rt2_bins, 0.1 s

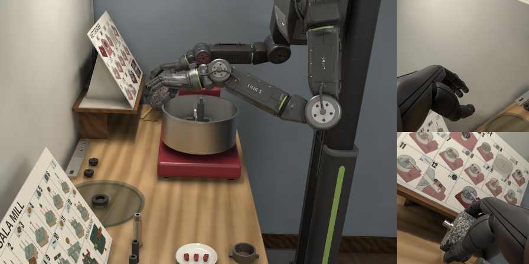R 506 -308 167, 37 12 -92, 91 -22 34, 66, tips 12 -2 105, 18 77 105, 3 77 105, -11 77 102, -23 75 91. L 501 229 302, 57 0 -82, -82 0 -57, 22, tips 12 -22 104, 18 -57 106, 3 -57 106, -11 -58 102, -23 -59 92. Base. Camera 428 1558 795, -4 -91 -40, -100 2 5

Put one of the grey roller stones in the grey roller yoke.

0 124 137 144 129 129 129 93 128 128 128 128 128 128 128 128 128 128 128 128 128 128 128 128 128 128 128 128 128 184 128 128 128 128 128 128 128 128 128 128 128 128 128 128 128 128 128 128
